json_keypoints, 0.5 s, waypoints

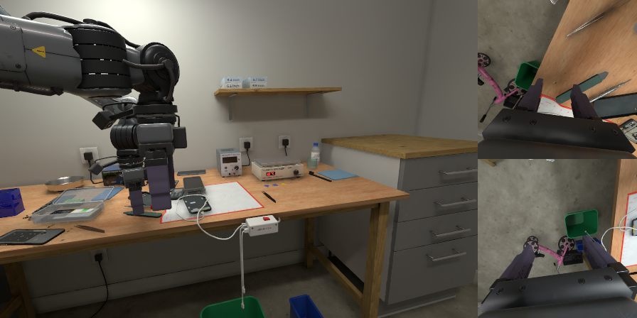R 508 40 184, 0 0 -100, 0 100 0, 94. L 390 307 58, 0 0 -100, -30 95 0, 55. Base. Camera 561 -358 317, 21 96 -20, 97 -22 -4
{"right": {"points": [508.5, 39.7, 304.4, 508.5, -17.3, 184.4, 508.5, 96.7, 184.4]}, "left": {"points": [390.4, 306.9, 178.1, 378.6, 342.5, 58.0, 401.4, 271.0, 58.1]}, "base": [0.0, 0.0, 0.000]}

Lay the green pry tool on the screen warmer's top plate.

{"right": {"points": [508.5, 39.9, 304.4, 508.5, -17.1, 184.4, 508.5, 96.9, 184.4]}, "left": {"points": [386.3, 355.4, 182.0, 394.5, 384.2, 62.0, 377.3, 326.7, 62.0]}}
